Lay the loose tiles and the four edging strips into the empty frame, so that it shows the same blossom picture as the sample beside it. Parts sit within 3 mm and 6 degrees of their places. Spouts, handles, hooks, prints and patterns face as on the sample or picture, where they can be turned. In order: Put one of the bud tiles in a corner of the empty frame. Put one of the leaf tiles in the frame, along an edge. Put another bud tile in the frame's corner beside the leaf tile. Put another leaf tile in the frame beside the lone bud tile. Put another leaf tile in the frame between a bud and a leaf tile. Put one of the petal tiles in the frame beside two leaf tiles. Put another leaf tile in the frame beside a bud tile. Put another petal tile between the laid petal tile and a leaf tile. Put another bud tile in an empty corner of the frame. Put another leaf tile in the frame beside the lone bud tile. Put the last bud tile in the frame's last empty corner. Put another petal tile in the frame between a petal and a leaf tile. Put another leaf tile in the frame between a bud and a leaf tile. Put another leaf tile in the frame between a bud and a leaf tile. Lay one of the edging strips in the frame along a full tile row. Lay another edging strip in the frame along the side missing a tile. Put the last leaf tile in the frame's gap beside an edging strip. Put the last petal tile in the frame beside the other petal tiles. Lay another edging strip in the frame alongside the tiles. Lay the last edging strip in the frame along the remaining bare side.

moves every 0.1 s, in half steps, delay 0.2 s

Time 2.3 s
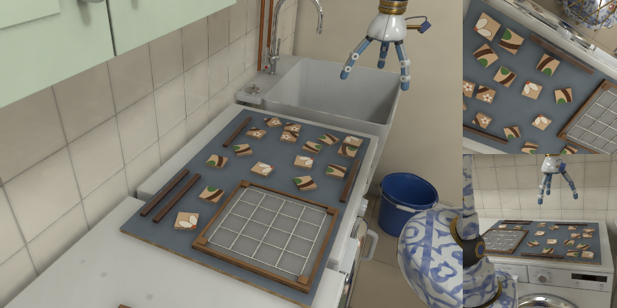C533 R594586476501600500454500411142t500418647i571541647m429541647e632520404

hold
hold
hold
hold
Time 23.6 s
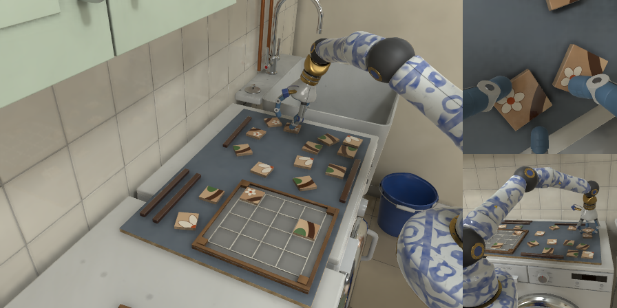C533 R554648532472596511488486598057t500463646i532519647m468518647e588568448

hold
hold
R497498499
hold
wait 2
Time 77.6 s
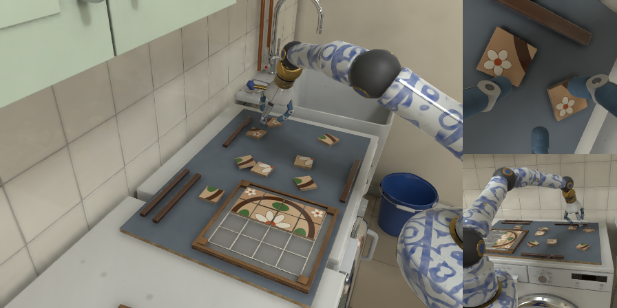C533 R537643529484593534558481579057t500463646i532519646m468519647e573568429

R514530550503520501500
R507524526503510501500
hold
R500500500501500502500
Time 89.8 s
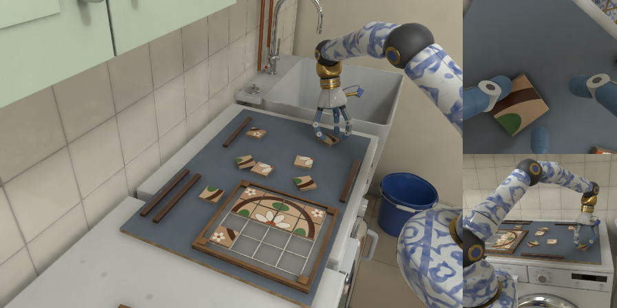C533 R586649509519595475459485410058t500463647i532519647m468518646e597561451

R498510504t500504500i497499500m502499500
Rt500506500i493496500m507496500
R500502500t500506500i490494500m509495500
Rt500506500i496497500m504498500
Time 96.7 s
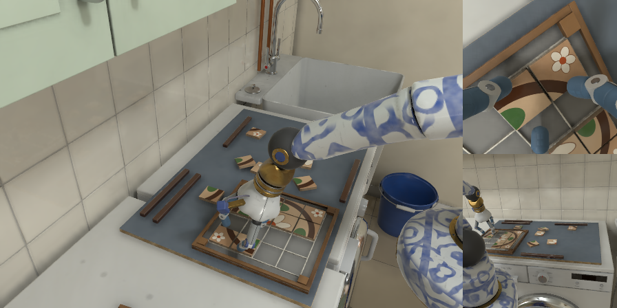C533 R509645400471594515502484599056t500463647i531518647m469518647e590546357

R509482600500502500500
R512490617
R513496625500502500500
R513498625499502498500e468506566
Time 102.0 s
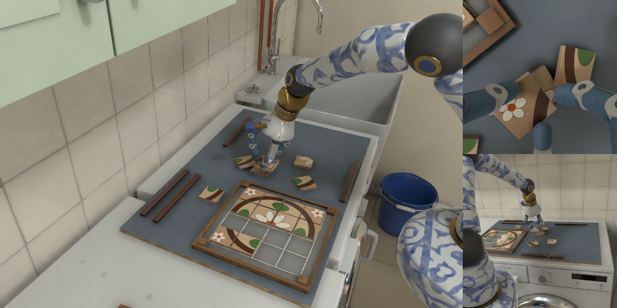C533 R527642464474595517506484599039t500470646i520512644m476518646e582542394

R509498375
R509500375
R510500377
R511500379498498501500
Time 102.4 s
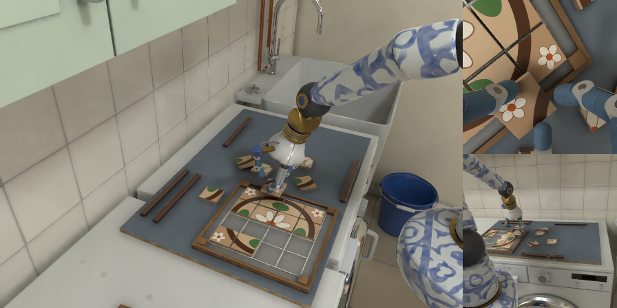C533 R528642437473595516506485599039t500470646i520512644m476518646e592536379

R510500377e545500431
R508500378
R508506385
R508510402
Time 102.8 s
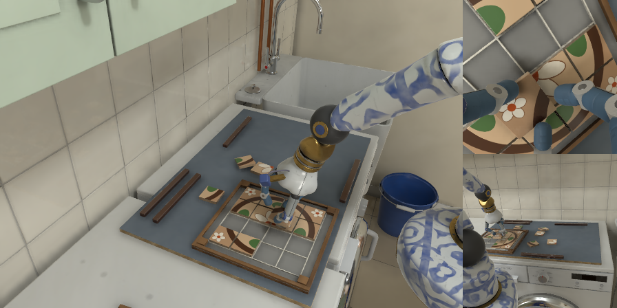C533 R530642411472595516505485599039t500470646i520512644m476518646e602534364

R507516428
R503518451
R503512477
R501504495498498501500
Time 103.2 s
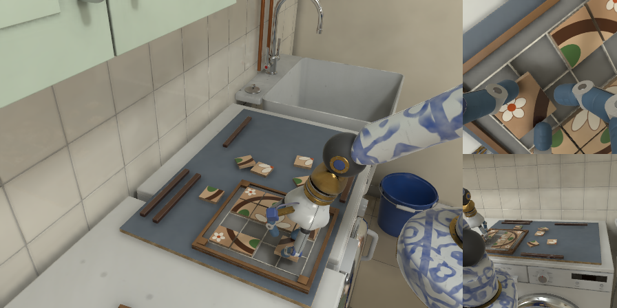C533 R531644390472595516505485599039t500470646i520512644m476518646e608537352

R500500500
hold
hold
hold
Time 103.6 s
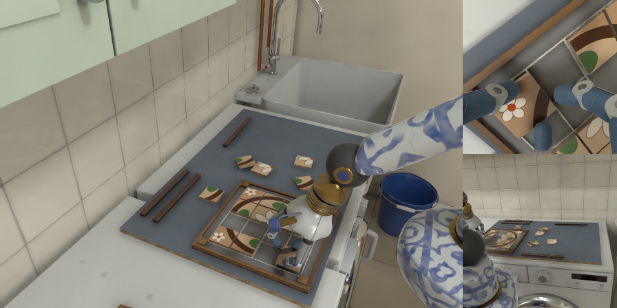C533 R532646387472595515505485599039t500470646i520512644m476518646e609537351

R504506502
R505514504499498498500
R504516502
R501512502
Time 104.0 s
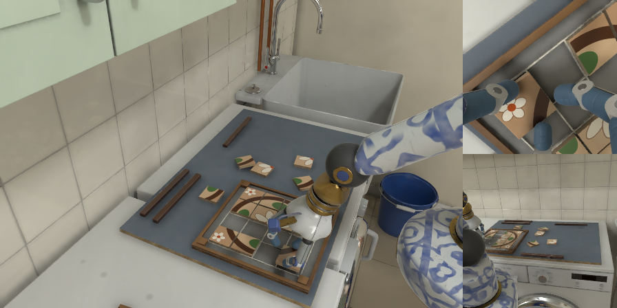C533 R532647387472595515504485599039t500470646i520512644m476518646e608537351

R502508499
hold
R501502502t500502499i503501501m502495499
Rt500497500i508504502m497498500
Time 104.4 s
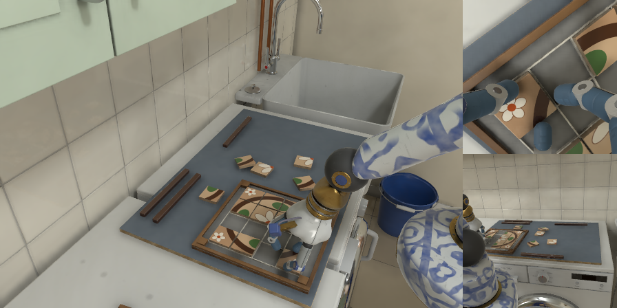C533 R532649387472595515503486599039t500470646i520512644m476518646e607538352

Rt500494500i511506502m493500500
Rt500494501i509506502m493501501
Rt500493501m493502501
Rt500495501m497501501
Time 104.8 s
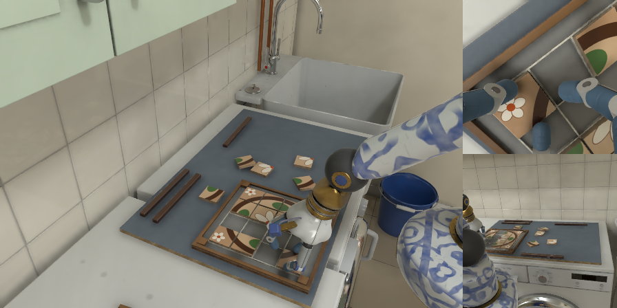C533 R532650388472595514503486599045t500469646i526515646m474517646e606538352

Rm499500500
Rt500501500
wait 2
R500494500
R500486500
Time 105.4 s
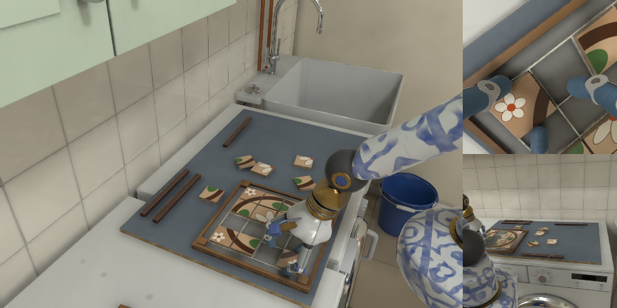C533 R532650388472595515503486599057t500463647i531518647m468518647e606538352

R500476500
R500470504500498500500i501500500m500501500
R505468523500488500500
R512470547500474500500
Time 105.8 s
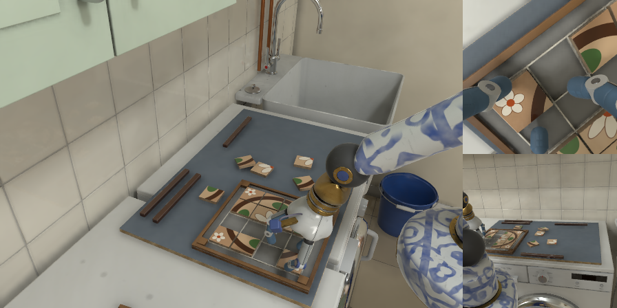C533 R532646388472595514503486599057t500463647i531518647m468518647e608537352

R521474581502456499500
R528482607502442499500
R532490626502432499500e496470629
R534494636502426499500e485488610
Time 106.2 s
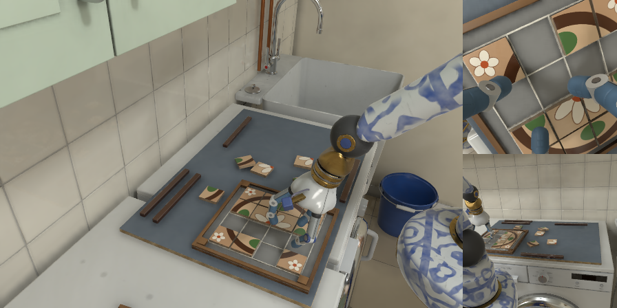C533 R536641400470595508479486597057t500463647i532518647m468519647e611529366

R534498636501426497500e468504590
R533500635502426499500e453516577
R532500637500424500500e443528576
R534500636502426499500
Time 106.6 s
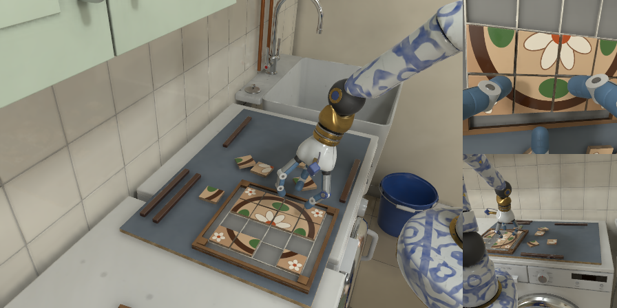C533 R543639427471595491433486573057t500463647i532518647m468519647e608526389

R533502635502426499500
R533504632502428499500
R531514624502432499500
R528524607503440501500
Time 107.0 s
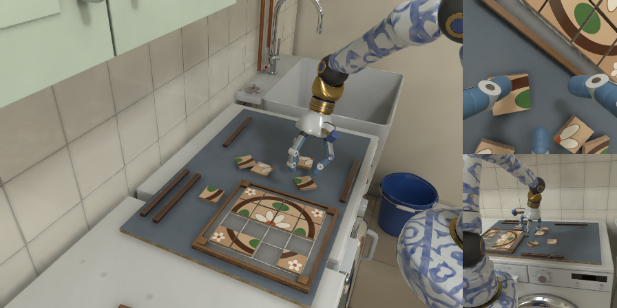C533 R550639455480595477405486527057t500463647i532518647m468519647e596533407

R520538579501456502500e471556567
R512544551501472502500
R506530522
R502510508502496499500
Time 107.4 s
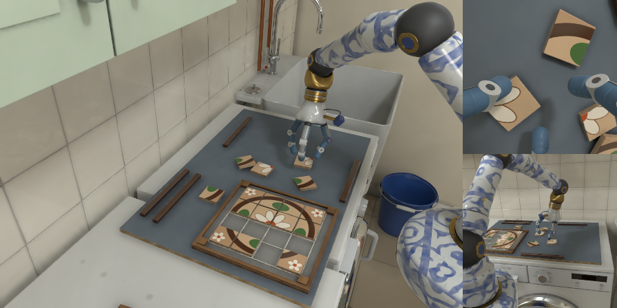C533 R556646475490595471402486489057t500463647i532518647m468519647e589545425

R500500500
hold
hold
hold
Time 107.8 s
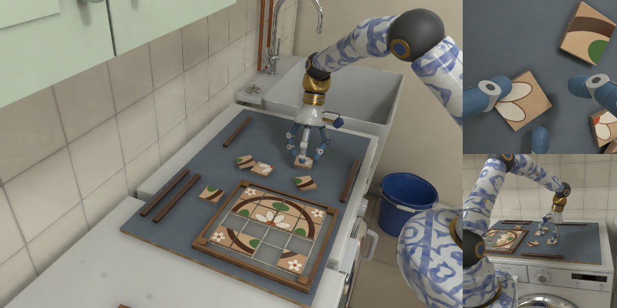C533 R557648477491595471402486485057t500463647i532518647m468519647e587549429

R499508498501502502500
R498514497
R499514498
R499512498t500503500i497499500m502498500
R500508500t500509500i492496500m507496500
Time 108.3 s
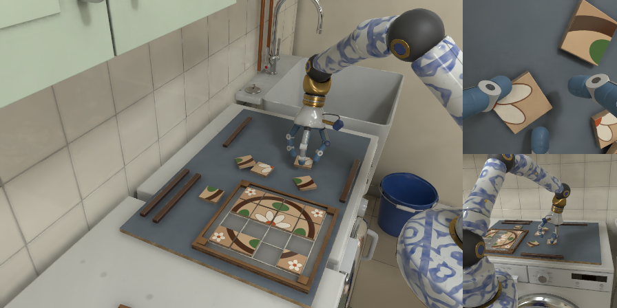C533 R556650476490595472402486485057t500463647i532518647m468519647e587549428

R500504500t500502499i498499499m502499499
Rt500506498i493496498m507496498
Rt500507498i492495498m508495498
hold
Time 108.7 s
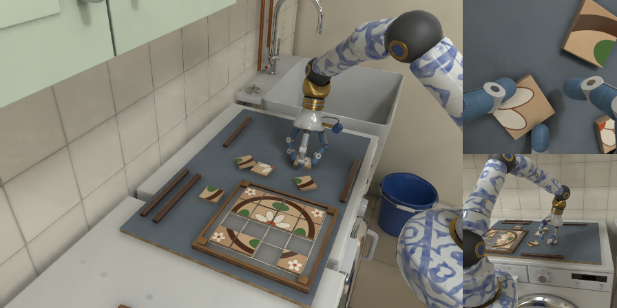C533 R556651476490595472402486486049t500467647i527516647m471517647e587550429

Ri496497499
hold
hold
R500496500
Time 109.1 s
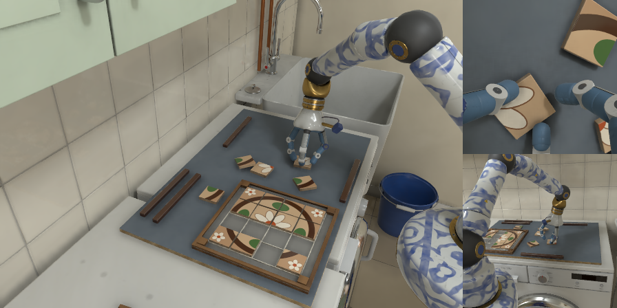C533 R556651476490595472402486486040t500470646i520511645m474517646e587550429

R500492500
R500484500
R498478497
R491472482500502500500
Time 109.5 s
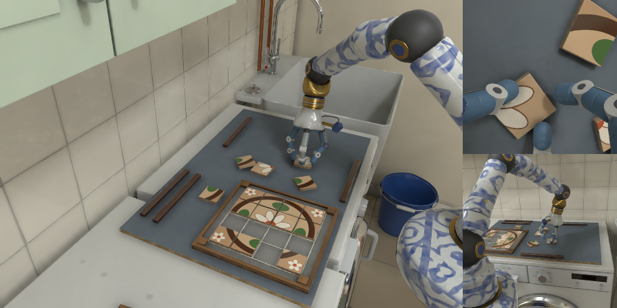C533 R556650476490595472402486486039t500470646i520511644m475517646e587549429

R480470463
R464472437498504501500
R452480417498506501500e499474444
R446488404500506500500e495476438
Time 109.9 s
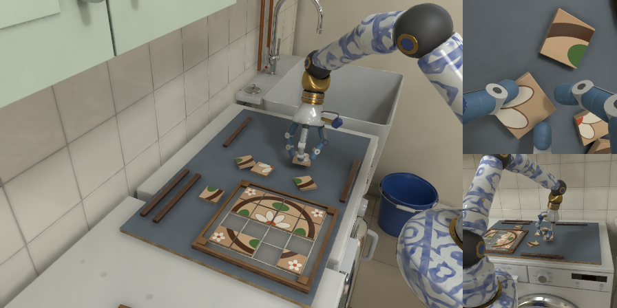C533 R553645471490595472402486487039t500470646i520511644m475517646e588546425

R443494399499506498500e497482441
R443498399497506499500e497486445
R442500397498506501500
R442500397498506501500
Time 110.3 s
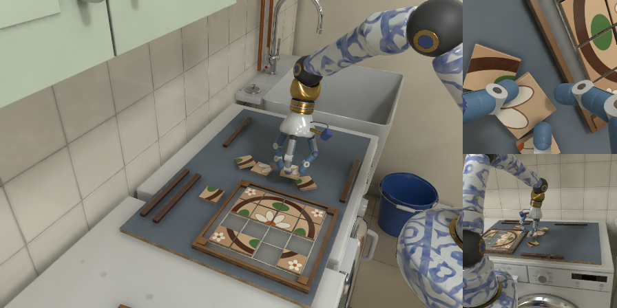C533 R541643451489595472401486492039t500470646i520511644m475517646e588541413

R443500394497506499500
R444498396499506498500
R442500397500506500500e492502449
R448504407498506501500e488508453
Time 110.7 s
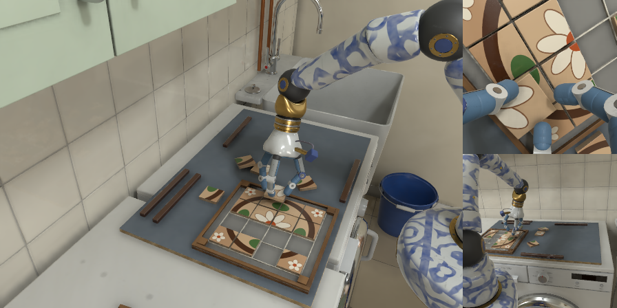C533 R529643429488595472401486496039t500470646i520511644m475517646e587539402

R455508418498504501500
R465514439
R478516460498502501500
R489510481
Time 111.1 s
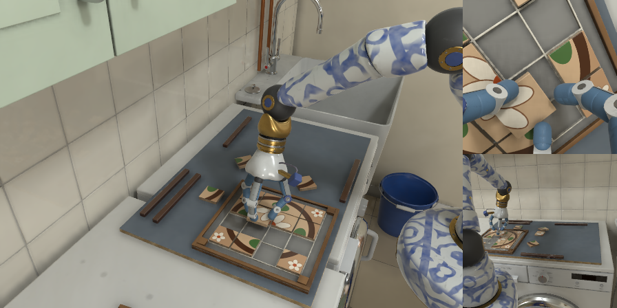C533 R518644410487595472401486499039t500470646i520511644m475517646e585540392

hold
hold
hold
R501508502501502502500
R502514503
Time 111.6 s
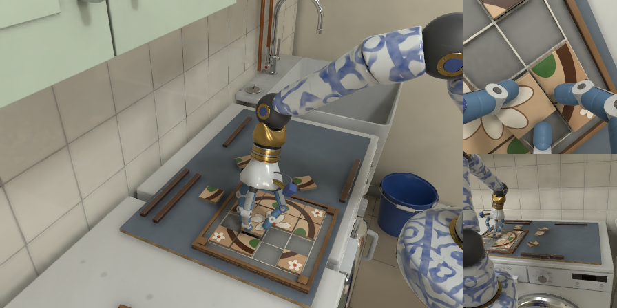C533 R516646406486595472401486500039t500470646i520511644m475517646e583542390

R501514502
R501510502
R500508500
hold
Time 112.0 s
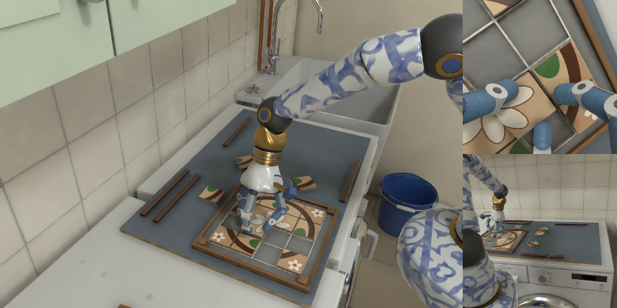C533 R516648407486595472401485501039t500470646i520511644m475517646e582542391

Rt500502500i503502501m502496499
R499502503t500497500i508505502m497498500
Rt500494500i511507502m494500500
Rt500493500m493501500
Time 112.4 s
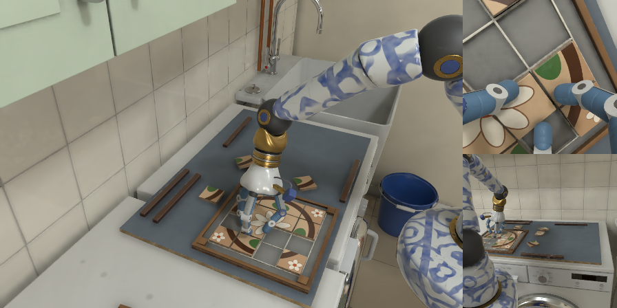C533 R516649407486595472401485501039t500470646i520511645m475518646e582543391

R500502500t500493501m493502501
Rm497501500
Rt500499500
hold
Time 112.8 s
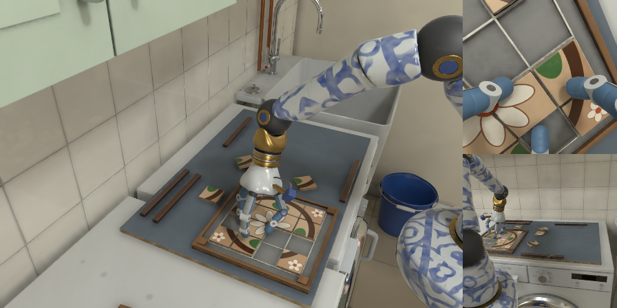C533 R516649407486595472401485501055t500464646i531518646m469518647e582543391

Rt500501500
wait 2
R500494500
R500486500
R500478500
R499472503t500499500i501500500
R490470515
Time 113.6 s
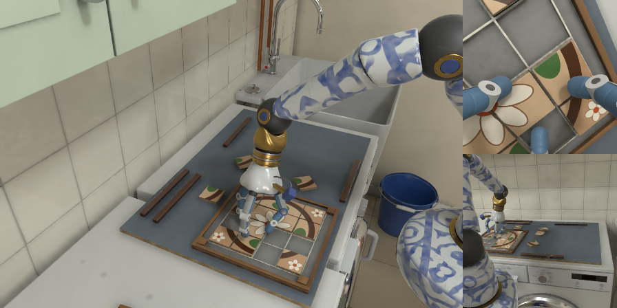C533 R515648407486595472401485501057t500464647i531518647m468518646e582542391

R477472531
R458480554500496500500
R442484575500494500500
R434492584501494502500e448560546
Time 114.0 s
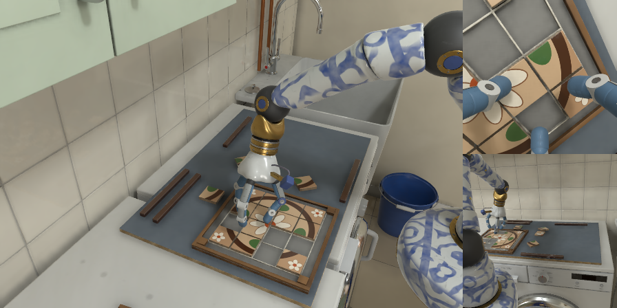C533 R513642410485595472401485501058t500463647i532518647m468518646e583542392

R432500588501494502500e445574552
R435510582501494502500
R444522574501496502500
R458536554501496502500
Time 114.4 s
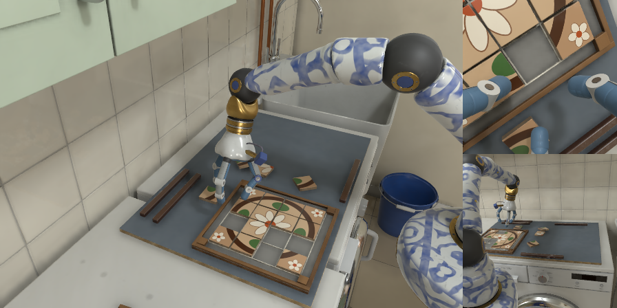C533 R500640427487595472401486497058t500463647i532518647m468518646e572554402

R472544535
R487530517
R496510505
hold
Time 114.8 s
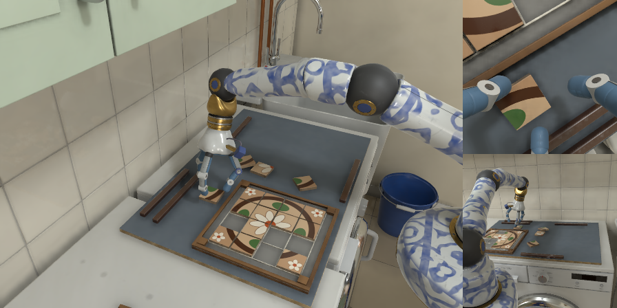C533 R491647440488595472401486493058t500463647i532518647m468518646e565571414

hold
hold
hold
R496506498500502500500
R495514496500504500500
